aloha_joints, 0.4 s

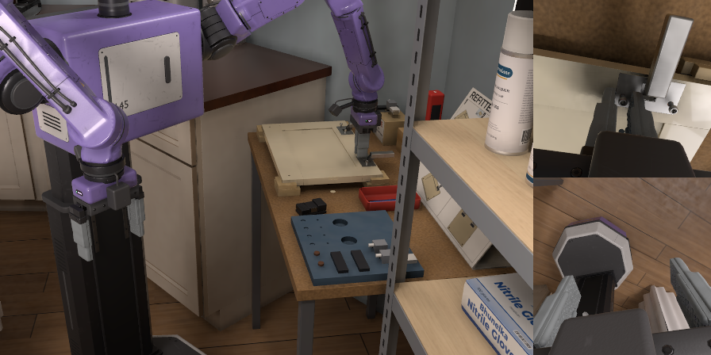R joints 166 28 5 140 118 44 -149, 340 -250 981, 0 0 -100, -1 -100 0, 94. L joints 134 39 -48 100 41 -32 -29, 264 620 841, 0 0 -100, 77 -64 0, 15. Torso joints 785. Base. Camera 1145 -757 1548, -60 67 -44, 74 67 1
[2.342, 0.675, -0.841, 1.750, 0.709, -0.556, -0.501, 0.16, 2.891, 0.494, 0.086, 2.448, 2.053, 0.770, -2.602, 1.00, 0.785, 0.000, 0.000, 0.000]

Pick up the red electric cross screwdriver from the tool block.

[2.444, 0.541, -0.957, 1.739, 0.717, -0.761, -0.371, 0.28, 2.890, 0.493, 0.086, 2.447, 2.053, 0.770, -2.602, 1.00, 0.785, 0.000, 0.000, -0.001]
